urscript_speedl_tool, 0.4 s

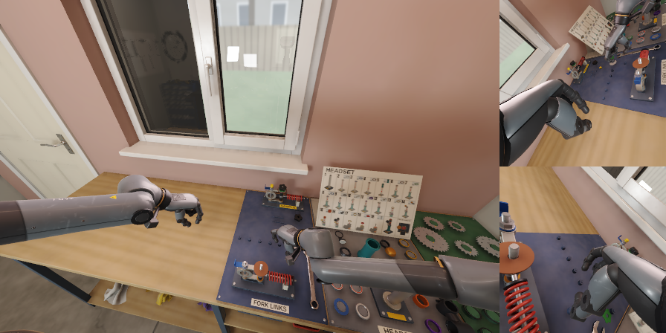R 128 636 347, -2 100 0, -43 -1 90, 28, tips 18 16 108, 27 77 109, 6 44 75, -13 40 66. L -201 496 366, 1 100 0, -78 1 -62, 3, tips 17 -32 123, 25 -60 125, 6 -44 75, -13 -40 66. Base. Camera 728, 0 58 81, 100 0 0

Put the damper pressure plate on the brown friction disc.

speedl(in_tool([-0.174, 0.055, 0.110, 0.01, -0.04, 0.18]), a=5) # right
rq_move(181) # right
set_thumb([0.000, 0.000, 0.000]) # right
set_index([0.000, 0.000, 0.000]) # right
set_middle([0.000, 0.000, -0.003]) # right
set_ring([0.000, 0.000, 0.000]) # right
speedl(in_tool([0.000, 0.000, 0.000, 0.00, 0.00, 0.00]), a=5) # left
rq_move(245) # left
set_thumb([0.000, 0.000, 0.000]) # left
set_index([0.000, 0.000, 0.000]) # left
set_middle([0.000, 0.000, 0.000]) # left
set_ring([0.000, 0.000, 0.000]) # left
set_base([0.000, 0.000, 0.000])
